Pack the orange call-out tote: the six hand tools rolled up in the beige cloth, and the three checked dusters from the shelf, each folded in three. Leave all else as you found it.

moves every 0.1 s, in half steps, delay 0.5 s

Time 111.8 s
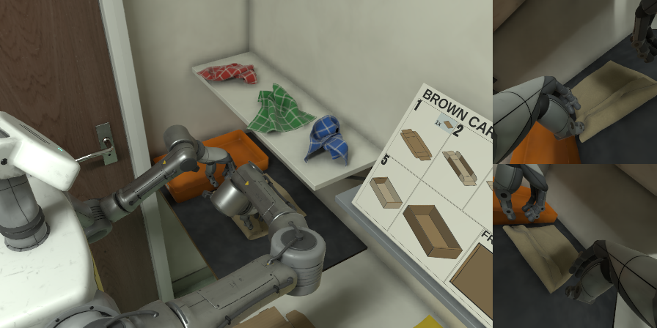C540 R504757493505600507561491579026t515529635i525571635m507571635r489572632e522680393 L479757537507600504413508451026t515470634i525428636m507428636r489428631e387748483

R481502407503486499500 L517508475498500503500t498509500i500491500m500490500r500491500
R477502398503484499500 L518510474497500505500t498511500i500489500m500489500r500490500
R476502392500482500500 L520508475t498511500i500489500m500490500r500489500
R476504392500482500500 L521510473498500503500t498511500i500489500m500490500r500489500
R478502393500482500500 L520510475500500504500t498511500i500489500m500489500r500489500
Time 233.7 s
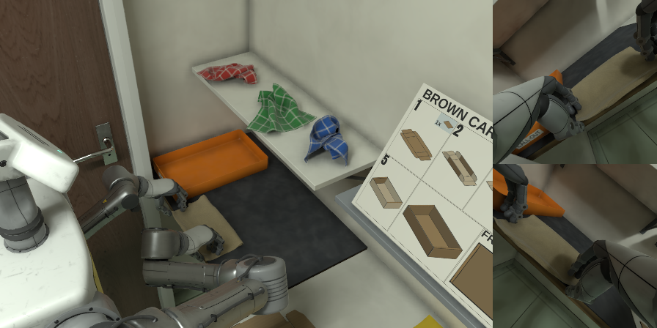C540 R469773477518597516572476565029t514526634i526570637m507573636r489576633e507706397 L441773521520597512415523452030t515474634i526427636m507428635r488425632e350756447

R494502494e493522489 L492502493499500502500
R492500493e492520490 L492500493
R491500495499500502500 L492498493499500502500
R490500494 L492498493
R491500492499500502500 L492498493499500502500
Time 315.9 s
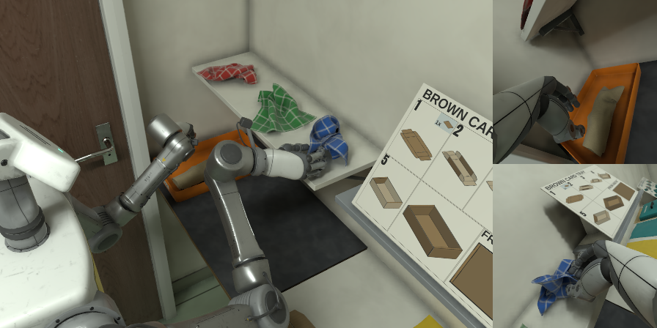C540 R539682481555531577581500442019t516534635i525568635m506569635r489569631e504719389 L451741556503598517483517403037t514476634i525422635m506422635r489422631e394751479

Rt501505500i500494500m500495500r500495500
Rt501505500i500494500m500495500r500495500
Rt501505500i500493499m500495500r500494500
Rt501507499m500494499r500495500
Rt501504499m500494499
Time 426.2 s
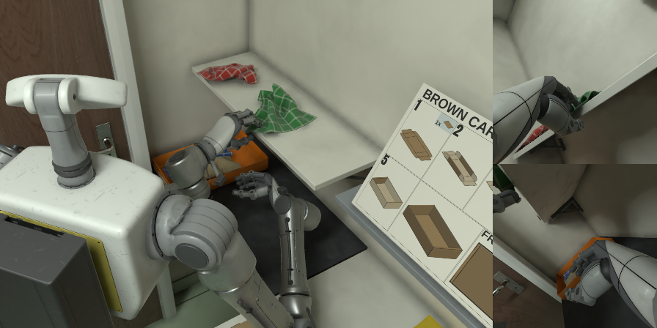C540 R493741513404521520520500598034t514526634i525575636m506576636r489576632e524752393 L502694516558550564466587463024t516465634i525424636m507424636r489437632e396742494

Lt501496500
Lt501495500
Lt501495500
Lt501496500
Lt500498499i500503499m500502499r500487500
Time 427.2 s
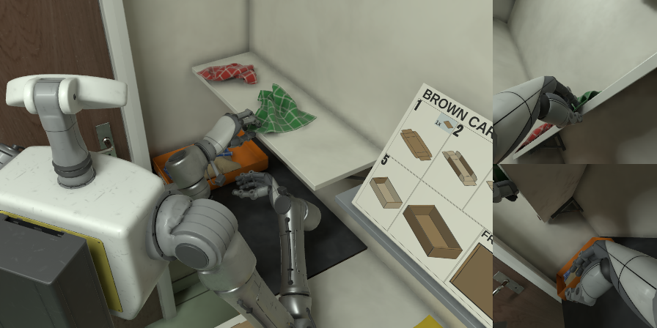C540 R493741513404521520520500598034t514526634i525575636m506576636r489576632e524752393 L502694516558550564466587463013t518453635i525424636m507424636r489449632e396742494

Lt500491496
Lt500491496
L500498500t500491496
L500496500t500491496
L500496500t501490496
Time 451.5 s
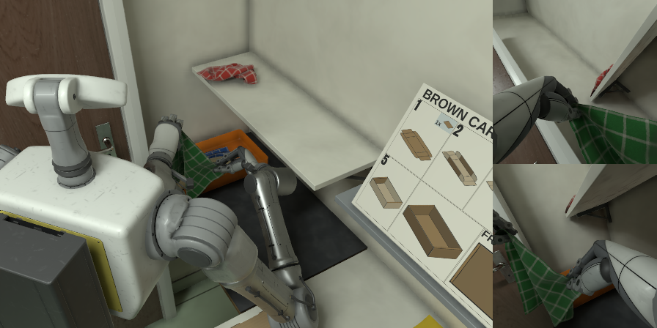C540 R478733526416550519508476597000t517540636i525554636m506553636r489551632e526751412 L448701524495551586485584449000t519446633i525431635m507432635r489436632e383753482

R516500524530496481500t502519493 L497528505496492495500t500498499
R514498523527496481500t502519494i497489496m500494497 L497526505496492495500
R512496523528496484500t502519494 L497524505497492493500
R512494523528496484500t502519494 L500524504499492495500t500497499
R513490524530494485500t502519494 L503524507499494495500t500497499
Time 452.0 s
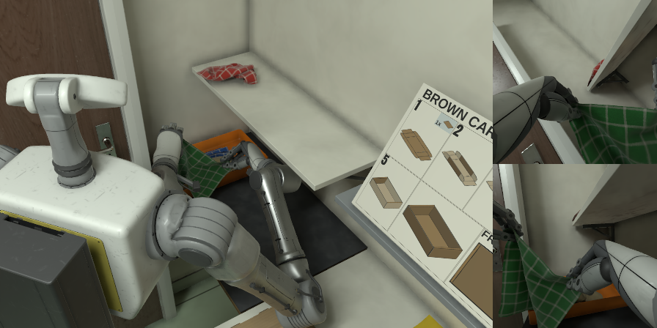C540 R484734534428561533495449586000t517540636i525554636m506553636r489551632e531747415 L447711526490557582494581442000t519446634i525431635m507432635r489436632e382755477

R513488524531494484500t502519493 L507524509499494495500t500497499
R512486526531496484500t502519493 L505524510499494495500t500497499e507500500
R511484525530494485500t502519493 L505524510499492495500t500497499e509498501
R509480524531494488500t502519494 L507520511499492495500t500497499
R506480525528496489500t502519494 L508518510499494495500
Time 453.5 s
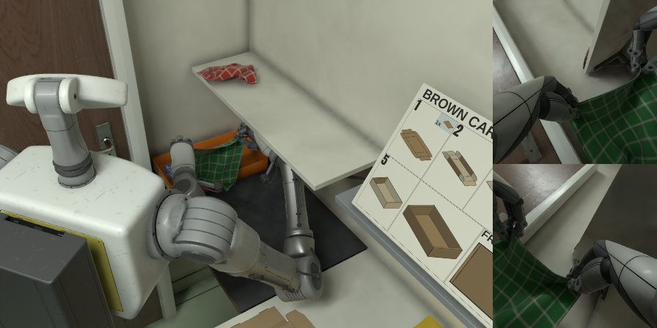C540 R493725556441544567470410533000t517540635i525555636m506553636r489551632e528744432 L452726535481561577514579441000t519446633i525431635m507432635r489436632e388755473

R487484530512500512500t502519493 L491486527506494501500
R487486530510500511500t502519494 L491484527506494501500t500497499
R487486525509502508500t502519494e475492534 L490484524505494503500t500497499e501488526
R488488521509502508500t502519493e485490528 L490486520505494503500t500497499e500488523
R492490516508502507500t502519493e493490524 L493490515t500498499e501492517
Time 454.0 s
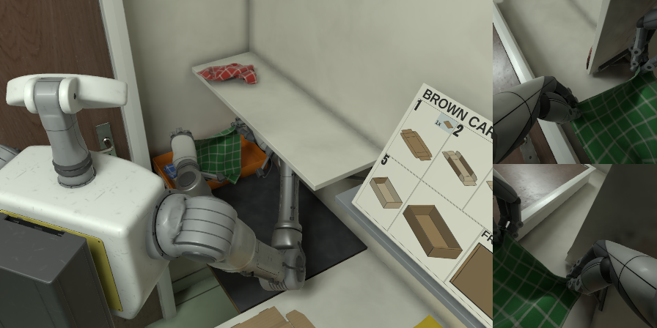C540 R490720565438530572480405523000t517540635i525555636m506553636r489551632e518745441 L450723542476558578517582445000t519446633i525431635m507432635r489436632e389753477

R493490512504500505500t502519493e495490520 L494492510503498499500t500498499
R494494506t502519493e497494512
R496496500502500501500t502519493e499496506 L497496501t500497499
Rt502519493 L498498499t500497499
Rt502519493 Lt500497499
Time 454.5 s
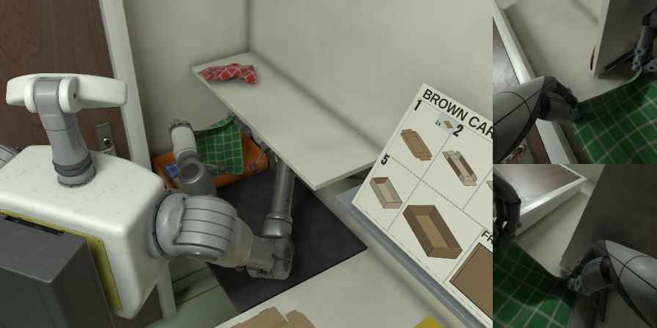C540 R488717572436520575487402515000t517540635i525555636m506553636r489551632e513744447 L448720548471554579518584449000t519445633i525431635m507432635r489436632e390751482

Rt502519493 Lt500497499
Rt502519493 Lt500497499
Rt502519493 Lt500497499
Rt502519493 Lt500498499
Rt502519493
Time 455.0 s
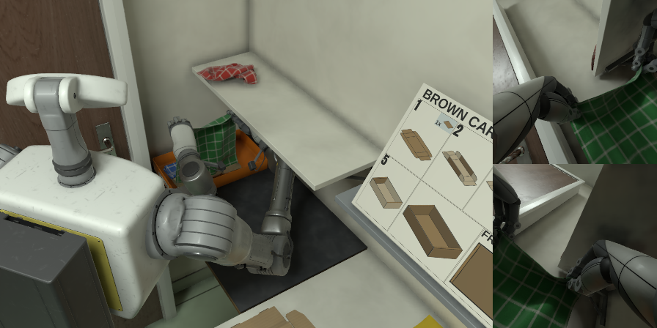C540 R487716573436517575489401513000t517540635i525554636m506553636r489551632e512743449 L448719549471553580519585450000t519446633i525431635m507432635r489436632e390750483

Rt502519493
Rt502519494 Lt500497499
Rt502519494 Lt500497499
Rt502519494 Lt500497499
Rt502519493 Lt500497499
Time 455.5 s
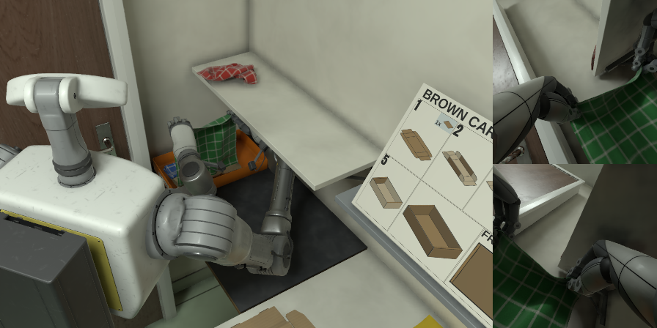C540 R487716573436517575489401513000t517540635i525554636m506552636r489551632e512743449 L448719549471553580519585450000t519446633i525431635m507432635r489436632e390750483

Rt502519493 Lt500497499
Rt502519493 Lt500497499
Rt502519493 Lt500497499
Rt502519493 Lt500497499
Rt502519493 Lt500498499
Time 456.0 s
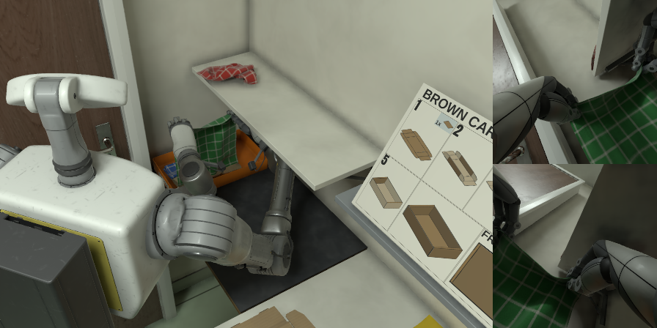C540 R487716573436517575489401513000t517540635i525554636m506552636r489551632e512743449 L448719549471553580519585450000t519446633i525431635m507432635r489436632e390750483

Rt502519494
Rt502519494
Rt502519494 Lt500497499
Rt502519493 Lt500497499
Rt502519493 Lt500497499
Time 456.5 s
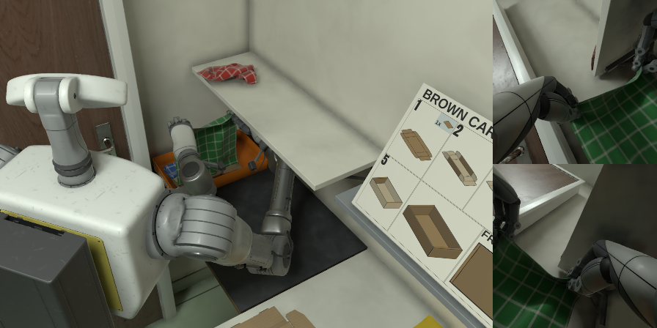C540 R487716573436517575489401513000t517540635i525554636m506552636r489551632e512743449 L448719549471553580519585450000t519446633i525431635m507432635r489436632e390750483

Rt502519493 Lt500497499
Rt502519493 Lt500497499
Rt502519493 Lt500497499
Rt502519493 Lt500497499
Rt502519494 Lt500497499
Rt502519494 Lt500498499
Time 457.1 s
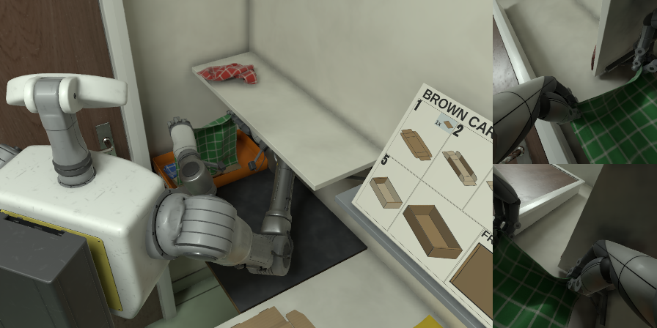C540 R487716573436517575489401513000t517540635i525554636m506552636r489551632e512743449 L448719549471553580519585450000t519446633i525431635m507432635r489436632e390750483

Rt502519494
Rt502519493
Rt502519493 Lt500497499
Rt502519493 Lt500497499
Rt502519493 Lt500497499
Rt502519493 Lt500497499
Rt502519493 Lt500497499
Rt502519494 Lt500497499
Rt502519494 Lt500497499
Rt502519494 Lt500497499
Rt502519493 Lt500498499
Rt502519493
Rt502519493
Rt502519493 Lt500497499
Rt502519493 Lt500497500
Rt502519494 Lt500497499
Rt502519494 Lt500497499
Rt502519493 Lt500498499
Rt502519493
Rt502519493
Rt502519493 Lt500497499
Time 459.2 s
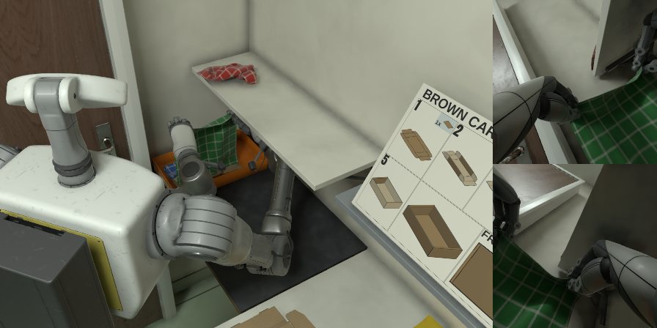C540 R487716573436517575489401513000t517540635i525554636m506552636r489551632e512743449 L448719549471553580519585450000t519446633i525431635m507432635r489436632e390750483

Rt502519494 Lt500497499
Rt502519494 Lt500497499
Rt502519493 Lt500498499
Rt502519493
Rt502519493
Rt502519493 Lt500497499
Rt502519494 Lt500497499
Rt502519494 Lt500497499
Rt502519493 Lt500497499
Rt502519493 Lt500497499
Rt502519493 Lt500497499
Rt502519493 Lt500497499
Rt502519494 Lt500497499
Rt502519494 Lt500497499
Rt502519493 Lt500497499
Rt502519493 Lt500497499
Rt502519493 Lt500497499
Rt502519494 Lt500497499
Rt502519494 Lt500498499
Rt502519493
Rt502519493
Rt502519493 Lt500497499
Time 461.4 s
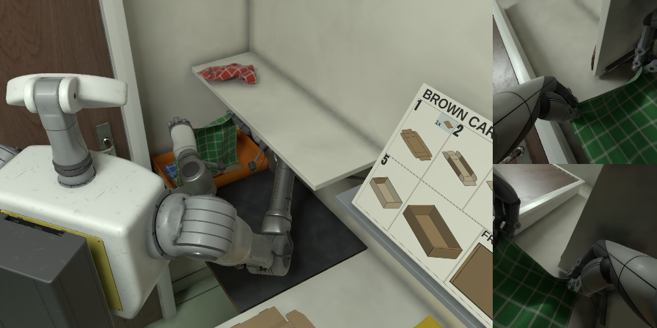C540 R487716573436517575489401513000t517540635i525554636m506553636r489551632e512743449 L448719549471553580519585450000t519446633i525431635m507432635r489436632e390750483

Rt502519494 Lt500497499
Rt502519494 Lt500497499
Rt502519493 Lt500497499
Rt502519493 Lt500497499
Rt502519493 Lt500497499
Rt502519494 Lt500497499
Rt502519494 Lt500497499
Rt502519493 Lt500497499
Rt502519493 Lt500497499
Rt502519493 Lt500497499
Rt502519494 Lt500497499
Rt502519494 Lt500497499
Rt502519493 Lt500498499
Rt502519493
Rt502519493
Rt502519494 Lt500497499
Rt502519494 Lt500497499
Rt502519494 Lt500497499
Rt502519493 Lt500497499
Rt502519493 Lt500497499
Rt502519493 Lt500497499
Rt502519494 Lt500497499
Rt502519494 Lt500497499
Rt502519494 Lt500497499
Rt502519493 Lt500497499
Rt502519493 Lt500497499
Rt502519493 Lt500497499
Rt502519494 Lt500498499
Rt502519494
Rt502519494
Rt502519493 Lt500497499
Rt502519493 Lt500497499
Rt502519493 Lt500497499
Rt502519494 Lt500497499
Rt502519494 Lt500497499
Rt502519494 Lt500497499
Rt502519493 Lt500497499
Rt502519493 Lt500497499
Rt502519493 Lt500497499
Rt502519494 Lt500497499
Rt502519494 Lt500497499
Rt502519494 Lt500497499
R498498499t502519493 Lt500497499
R494496506t502519493 L492496505t500498499
R490494513502500501500t502519493 L488494512500498500500
R486492520503500502500t502519494 L485494517
R485492521503500502500t502519494 L486492520t500497499
R484492523503500502500t502519494 L483490520502498501500t500497499
R483492525t502519493 L482492522t500497499
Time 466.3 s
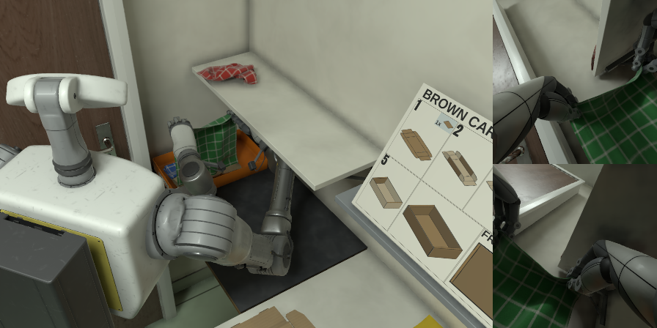C540 R488716573436517575489401513000t517540635i525554636m506553636r489551632e512743450 L448719549471553580519585450000t519446633i525431635m507432635r489436632e389750483

R483492525502502501500t502519493 L482494522t500497499
R482494522502502504500t502519493 L482494522t500497499
R485496521t502519494 L483494520t500497499
R484496523t502519494 L483496520500498500500t500497499
R484494523t502519494 L484498523t500497499
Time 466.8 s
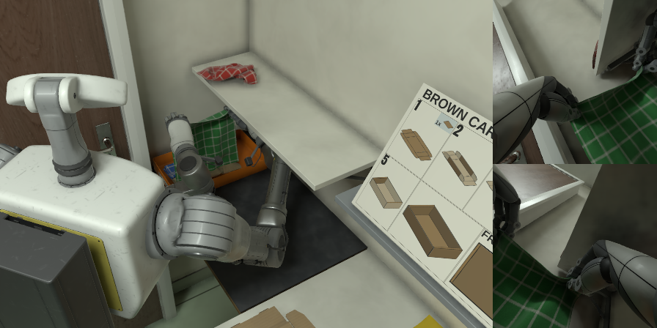C540 R484715579436514575491401510000t517540635i525554636m506553636r489551632e508740457 L445717555469553579519585451000t519446633i525431635m507432635r489436632e387749486

R484496523t502519493 L483498525t500497499
R483496525t502519493 L483498525t500497499
R483498525502500501500t502519493 L483498525t500497499
R484496523t502519494 L484498523503498499500t500497499
R482496522t502519494 L484498523t500498499e487492518
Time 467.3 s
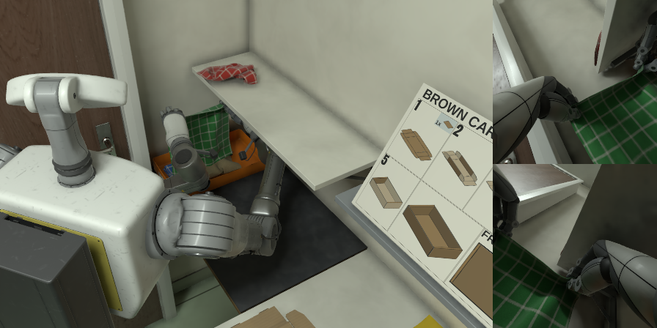C540 R480714586436512576493401509000t517540635i525554636m506553636r489551632e504736463 L440717561468553579520585451000t519446633i525431635m507432635r489436632e385749489

R485496521t502519494 L485496521502500501500
R486496520t502519493 L483496520
R488498516t502519493 L485498517t500497499
R489496514t502519493 L489498514t500497499
R491496511t502519494 L490498513t500497499
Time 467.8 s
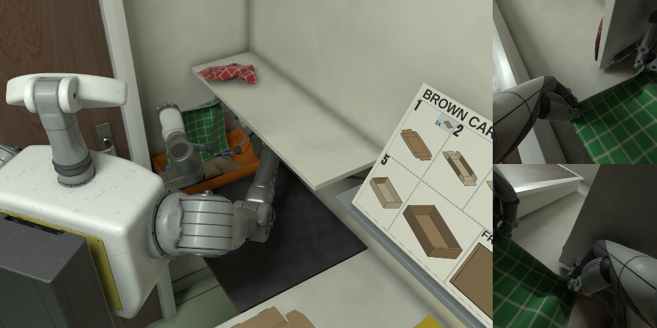C540 R476713594436510576493401508000t517540635i525554636m506553636r489551632e500730470 L436717568468552579520585452000t519446633i525431635m507432635r489436632e381747492

R491496507t502519494 L492498509t500497499
R495498501t502519493 L495498504t500497499
Rt502519493 L498496499502498501500t500497499
Rt502519493 Lt500497499
Rt502519494 Lt500497499
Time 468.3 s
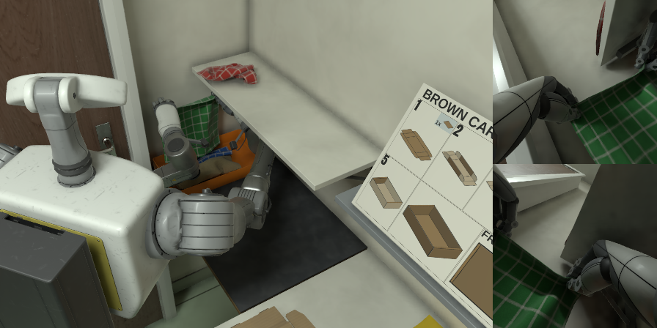C540 R473713599436510576493401508000t517540635i525554636m506553636r489551632e498725476 L433716574468552579520586452000t519446633i525431635m507432635r489436632e378746494

Rt502519494 Lt500497499
Rt502519493 Lt500497499
Rt502519493 Lt500497499
R500496496t502519493 Lt500498499
Rt502519494
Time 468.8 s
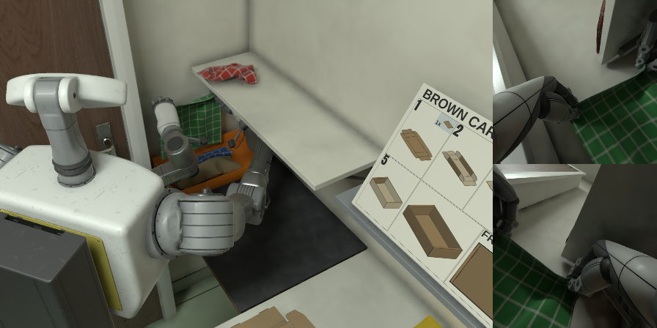C540 R472713600436511576493401508000t517540635i525554636m506552636r489551632e498724477 L432716575467551579520586453000t519446633i525431635m507432635r489436632e378746495

R500496496t502519494
Rt502519493 Lt500497499
Rt502519493 Lt500497499
Rt502519493 Lt500497499
Rt502519494 Lt500497499
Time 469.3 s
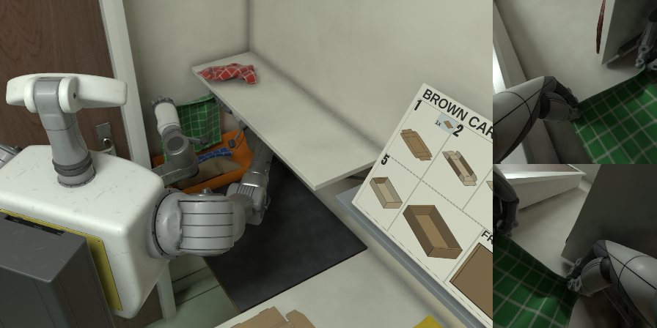C540 R472713600436511576493401508000t517540635i525554636m506552636r489551632e498724476 L432716575467551579520586453000t519446633i525431635m507432635r489436632e378746495

Rt502519494 Lt500497499
Rt502519493 Lt500497499
Rt502519493 Lt500497499
Rt502519493 Lt500497499
Rt502519494 Lt500497499
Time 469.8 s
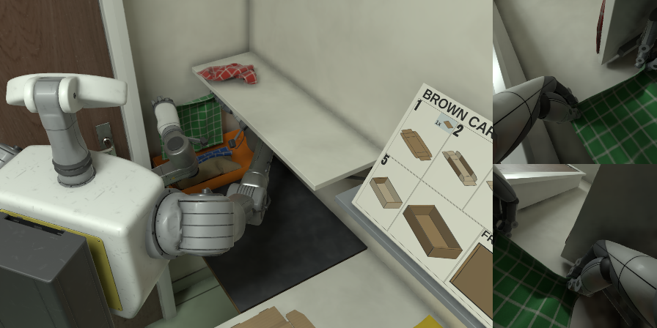C540 R472713600436511576493401508000t517540635i525554636m506552636r489551632e498724476 L432716575467551579520586453000t519446633i525431635m507432635r489436632e378746495

Rt502519494 Lt500497499
Rt502519493 Lt500498499
Rt502519493
Rt502519493
Rt502519494 Lt500497499
